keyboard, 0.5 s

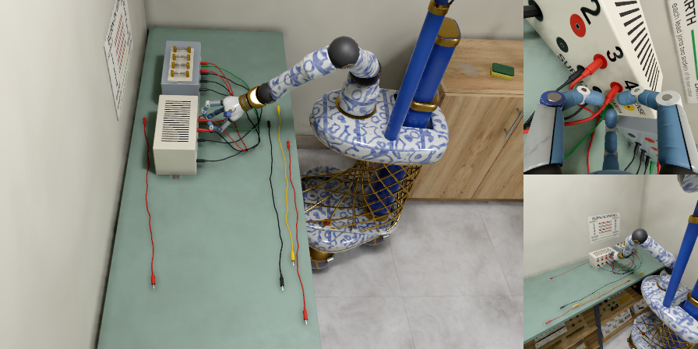R -104 1300 1361, -85 53 -3, -29 -43 86, 22, tips 0 -19 132, 16 10 133, -16 10 133. Base. Camera 1397, 6 76 65, 100 -7 0

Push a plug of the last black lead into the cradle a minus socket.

> d56 r32 w6 e7 l11
